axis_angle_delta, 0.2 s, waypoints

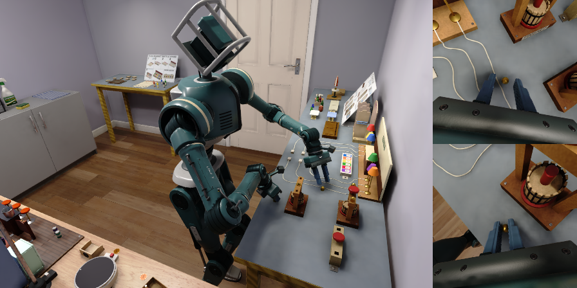R 314 12 21, 28 45 -85, 85 -53 0, 14. L 486 170 47, 40 -34 -85, -64 -77 0, 36. Base. Camera 508 -875 777, -41 78 -48, 90 43 -6

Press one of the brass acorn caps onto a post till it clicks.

right position: 1.0 -0.7 4.8; rotation: -1.00 0.04 -0.04 0.5; gripper: 0.0
left position: 0.0 0.0 0.0
base: 0.0 0.0 0.0
